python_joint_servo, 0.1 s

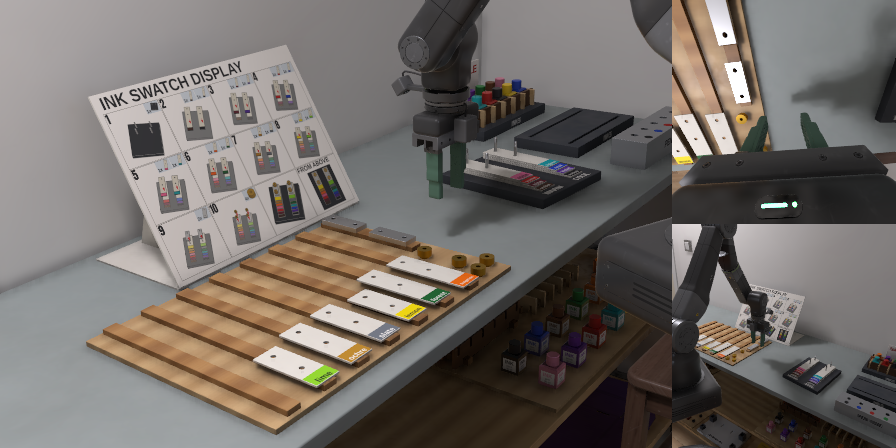R joints -29 43 101 -1 36 9, 466 150 91, 0 -1 -100, 36 -93 1, 47. Torso joints 466. Base. Camera -626 911 566, 82 -43 -37, -48 -88 -4
arm.servo_j([-0.508, 0.748, 1.766, -0.009, 0.631, 0.152])
arm.gripper.move(0.047)
torso.move(0.466)
base.move(0.000, 0.000, 0.000)

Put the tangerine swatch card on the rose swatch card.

arm.servo_j([-0.637, 0.730, 1.809, 0.000, 0.602, 0.265])
